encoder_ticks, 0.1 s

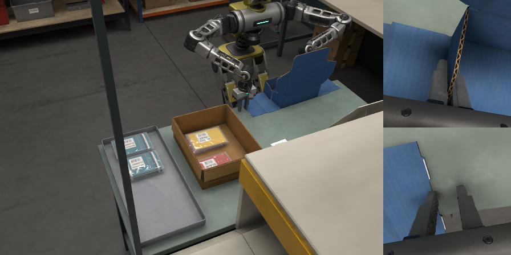R joints 108 56 -124 104 95 -69 42, 434 -288 15, 1 1 -100, 3 -100 -1, 26. L joints 89 40 -105 121 50 -75 91, 453 129 22, 50 1 -86, 3 -100 0, 3. Torso joints 326. Base. Camera 1684 -1149 1200, -68 31 -66, 42 91 0
3273,2689,637,3228,3131,1267,2527,26,3061,2506,852,3424,2617,1189,3083,3,326,0,0,2048

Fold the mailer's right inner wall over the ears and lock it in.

3269,2685,636,3221,3135,1264,2523,21,3050,2502,845,3417,2603,1197,3088,4,325,0,0,2048
